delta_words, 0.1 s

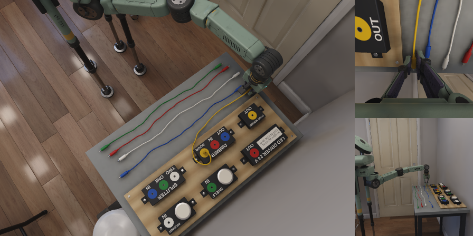R 286 981 386, 3 100 3, -63 0 78, 11. Base. Camera 1011, 0 96 26, 100 0 0

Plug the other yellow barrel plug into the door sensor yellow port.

R left 4 up 28 tipnear 1 ccw 9 close 11 B500500500
